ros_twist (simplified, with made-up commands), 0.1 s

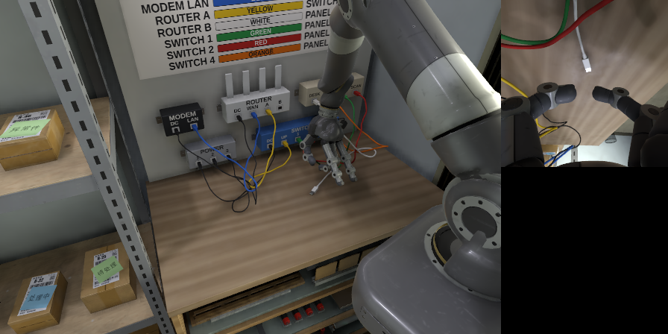R 574 -190 99, -7 22 -97, -100 1 7, 21, tips 0 -23 158, 30 125 156, 0 21 160, -30 124 157. Base. Camera 2 438 711, 68 -44 -59, -56 -82 -4

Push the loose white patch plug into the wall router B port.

twist: {linear: {x: -0.041, y: 0.065, z: -0.089}, angular: {x: -0.24, y: -0.02, z: 0.87}}
gripper: {position: 0.021}
thumb: {thumb_x: 0.000, thumb_y: 0.000, thumb_z: 0.000}
index: {index_x: 0.000, index_y: 0.000, index_z: 0.000}
middle: {middle_x: 0.000, middle_y: 0.000, middle_z: 0.000}
ring: {ring_x: 0.000, ring_y: 0.000, ring_z: 0.000}
cmd_vel: {linear: {x: 0.000, y: 0.000}, angular: {z: 0.00}}
